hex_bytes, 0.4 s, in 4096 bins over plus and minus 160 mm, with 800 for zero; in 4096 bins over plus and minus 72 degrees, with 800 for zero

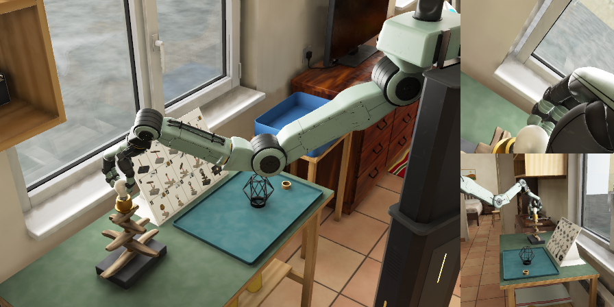R -327 879 1251, 0 100 -2, -78 1 63, 37, tips 19 26 149, 31 83 150, 8 81 149, -13 52 68. Base. Camera 1196, 0 53 85, 100 0 0

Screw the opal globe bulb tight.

7FC7FF7FD7FB7FFAC0CF17EE7AD8148008178047FB82280B800800800800800800
